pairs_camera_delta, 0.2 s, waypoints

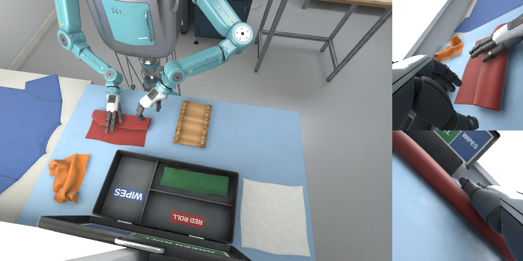R -386 -39 983, -3 82 56, 1 57 -82, 30, tips 56 104 75, 27 144 96, 4 153 102. L -199 -76 864, -15 53 83, 79 -44 42, 60, tips 15 -9 124, 22 -84 126, 4 -84 125. Base. Camera 1683, 3 -46 -89

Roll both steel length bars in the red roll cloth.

R: position x=+0 y=+2 z=+4 grip=+1 thumb thumb_x=+0 thumb_y=+0 thumb_z=+0 index index_x=+0 index_y=-1 index_z=+1 middle middle_x=+0 middle_y=+0 middle_z=+0 | L: position x=+0 y=+0 z=+0 grip=+1 thumb thumb_x=+0 thumb_y=+0 thumb_z=+0 index index_x=+0 index_y=+0 index_z=+0 middle middle_x=+0 middle_y=-1 middle_z=+0 | base forward=+0 left=+0 turn_left=+0.0
